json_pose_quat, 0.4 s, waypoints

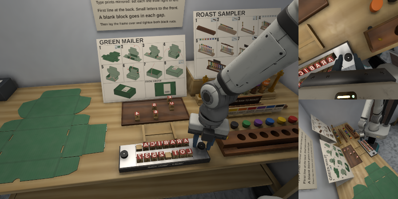R 369 -85 46, 0 -1 -100, -82 -58 0, 34. Base. Camera 226 261 521, 60 -49 -63, -64 -77 -1
{"arm": {"position": [0.369, -0.085, 0.046], "rotation": [0.002, 0.888, -0.459, 0.004], "gripper": 0.034}, "base": [0.000, 0.000, 0.000]}

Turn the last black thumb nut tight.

{"arm": {"rotation": [0.002, 0.972, -0.236, 0.004], "gripper": 0.000}}
